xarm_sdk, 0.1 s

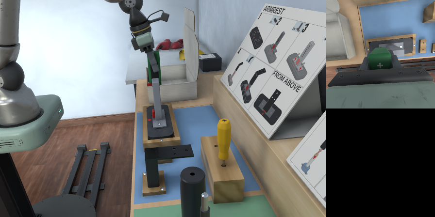R 554 -5 225, 26 0 -97, -2 -100 -1, 42. Camera 534 -879 485, 4 90 -44, 99 -8 -7
arm.set_servo_cartesian([554.0, -4.8, 225.0, -179.5, -15.1, -1.3])
arm.set_gripper_position(323)

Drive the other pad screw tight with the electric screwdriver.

arm.set_servo_cartesian([553.0, -4.9, 220.0, -179.5, -15.1, -1.3])
arm.set_gripper_position(244)
